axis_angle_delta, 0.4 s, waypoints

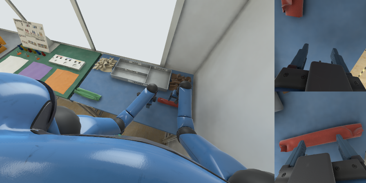R 557 -174 55, 0 0 -100, -7 -100 0, 85. L 469 32 57, 0 0 -100, -100 2 0, 63. Base. Camera 94 20 856, 49 15 -86, 29 -96 0

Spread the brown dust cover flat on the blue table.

right position: 0.9 -1.7 2.9; rotation: -0.02 0.04 -1.00 10.2; gripper: 5.0
left position: 1.3 -0.6 2.0; gripper: 4.0
base: 0.0 0.0 0.0
